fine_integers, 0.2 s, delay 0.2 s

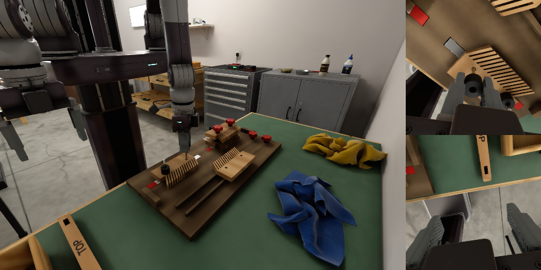R 299 -305 208, 0 0 -100, -2 -100 0, 94. L 375 1 89, -1 1 -100, 54 -84 -1, 26. Base. Camera 755 -355 395, -58 68 -46, 76 64 -1
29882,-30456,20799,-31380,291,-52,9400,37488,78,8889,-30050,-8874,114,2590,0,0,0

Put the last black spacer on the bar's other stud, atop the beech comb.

29889,-30490,20787,-31376,293,-46,9400,37509,28,5425,-30075,-8879,107,49,0,10,1
